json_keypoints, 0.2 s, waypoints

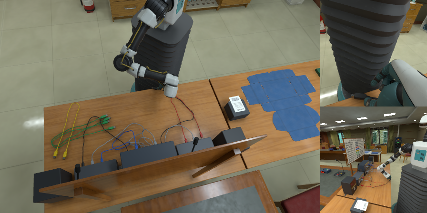R 148 -309 62, -47 -6 -88, -13 99 0, 15, tips 15 26 125, 15 68 126, 6 43 74, -10 40 66, -22 39 59. Base. Camera 453 -997 1231, -17 42 -89, 86 51 8
{"arm": {"points": [203.8, -301.4, 168.0, 150.3, -325.7, 62.0, 145.7, -291.4, 62.0], "thumb": [14.9, 26.0, 124.7], "index": [15.4, 67.9, 125.6], "middle": [6.2, 43.3, 74.2], "ring": [-9.9, 40.0, 65.8], "little": [-21.7, 39.1, 59.2]}, "base": [0.0, 0.0, 0.000]}

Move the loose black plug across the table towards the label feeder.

{"arm": {"points": [185.0, -303.0, 139.8, 131.5, -327.4, 33.8, 127.0, -293.3, 33.8], "thumb": [15.0, 26.1, 124.7], "index": [15.3, 67.6, 125.5], "middle": [6.0, 43.7, 73.6], "ring": [-9.9, 40.0, 65.9], "little": [-21.1, 38.9, 58.4]}}
